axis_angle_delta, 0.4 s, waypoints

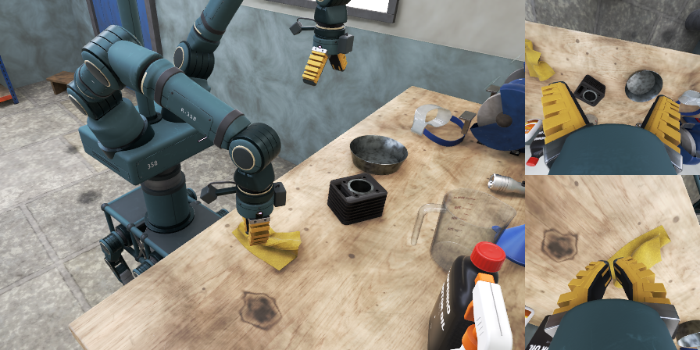R 687 -222 990, -1 0 -100, -82 57 1, 6. L 589 148 1179, 0 0 -100, 0 100 0, 87. Camera 1052 -628 1517, -53 62 -58, 76 65 1

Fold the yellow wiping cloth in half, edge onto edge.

right position: 3.0 1.9 -3.7; rotation: 0.00 -0.04 1.00 14.8; gripper: 0.0
left position: 0.0 0.0 0.0; gripper: 8.7
